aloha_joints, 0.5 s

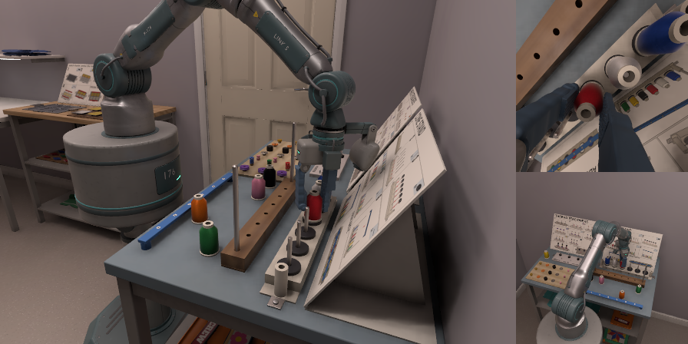R joints 16 52 78 -1 49 50, 664 -180 66, -1 -1 -100, 91 42 -1, 36. Torso joints 236. Base. Camera 716 -834 395, -27 89 -37, 95 30 1
[0.273, 0.911, 1.366, -0.016, 0.863, 0.876, 0.40, 0.236, 0.000, 0.000, 0.000]

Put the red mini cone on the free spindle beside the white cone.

[0.273, 0.915, 1.358, -0.014, 0.868, 0.874, 0.51, 0.236, 0.000, 0.000, 0.000]
